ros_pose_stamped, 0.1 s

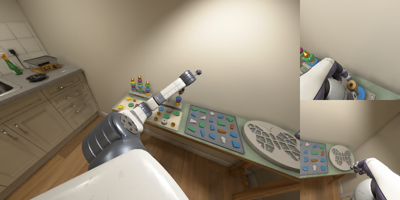R 477 31 424, 0 0 -100, 100 0 0, 96, tips 15 -12 123, 21 106 124, 4 106 125, -13 107 122, -28 104 102. L 588 534 164, 32 0 -95, -2 -100 0, 9, tips 15 -30 124, 16 -62 125, 7 -46 63, -10 -42 56, -22 -42 51. Base. Head 63 40. Camera 89 76 609, 35 68 -64, 89 -46 0
right_pose: {position: {x: 0.4772, y: 0.0307, z: 0.4236}, orientation: {x: -0.707, y: -0.707, z: 0.000, w: 0.000}}
right_gripper: {position: 0.0960}
right_thumb: {thumb_x: 0.0149, thumb_y: -0.0120, thumb_z: 0.1231}
right_index: {index_x: 0.0211, index_y: 0.1056, index_z: 0.1242}
right_middle: {middle_x: 0.0039, middle_y: 0.1063, middle_z: 0.1253}
right_ring: {ring_x: -0.0125, ring_y: 0.1067, ring_z: 0.1216}
right_little: {little_x: -0.0281, little_y: 0.1044, little_z: 0.1022}
left_pose: {position: {x: 0.5879, y: 0.5338, z: 0.1645}, orientation: {x: 0.986, y: -0.010, z: 0.164, w: 0.000}}
left_gripper: {position: 0.0087}
left_thumb: {thumb_x: 0.0152, thumb_y: -0.0302, thumb_z: 0.1238}
left_index: {index_x: 0.0157, index_y: -0.0624, index_z: 0.1253}
left_middle: {middle_x: 0.0065, middle_y: -0.0455, middle_z: 0.0627}
left_ring: {ring_x: -0.0100, ring_y: -0.0421, ring_z: 0.0562}
left_little: {little_x: -0.0217, little_y: -0.0416, little_z: 0.0509}
base: {forward: 0.0000, left: 0.0000, turn_left: 0.000}
head: {pan: 1.094, tilt: 0.694}

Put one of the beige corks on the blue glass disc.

right_pose: {position: {x: 0.4772, y: 0.0308, z: 0.4235}, orientation: {x: -0.707, y: -0.707, z: 0.000, w: 0.000}}
left_pose: {position: {x: 0.5879, y: 0.5338, z: 0.1406}, orientation: {x: 0.986, y: -0.010, z: 0.164, w: 0.000}}
left_gripper: {position: 0.0000}
left_thumb: {thumb_x: 0.0161, thumb_y: -0.0403, thumb_z: 0.1213}
left_index: {index_x: 0.0174, index_y: -0.0524, index_z: 0.1226}
left_middle: {middle_x: 0.0065, middle_y: -0.0451, middle_z: 0.0631}
left_ring: {ring_x: -0.0101, ring_y: -0.0423, ring_z: 0.0559}
left_little: {little_x: -0.0213, little_y: -0.0416, little_z: 0.0509}
base: {forward: -0.0001, left: -0.0002, turn_left: 0.000}
head: {pan: 1.092, tilt: 0.693}
